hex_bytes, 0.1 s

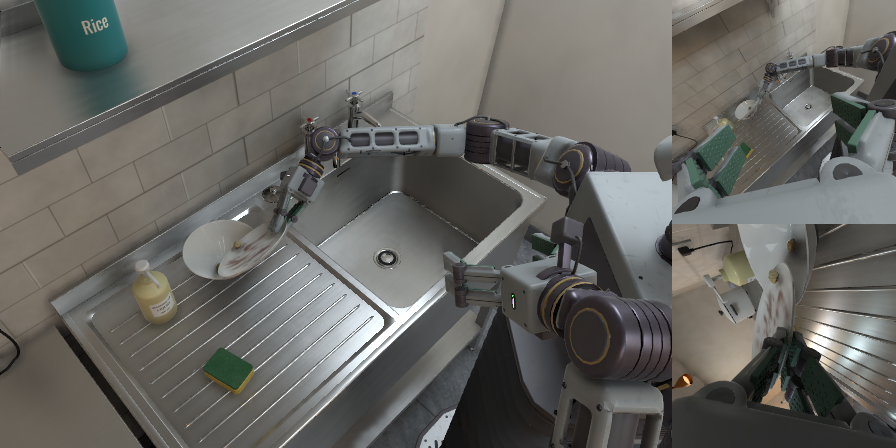R -129 975 850, -46 47 -75, 76 64 -6, 5. L 206 555 428, -23 55 80, 96 1 27, 112. Camera 1414, 1 75 66, 100 -1 0

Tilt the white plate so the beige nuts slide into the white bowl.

80F7A87E07AA7BB8C6FFF800800800800800800000
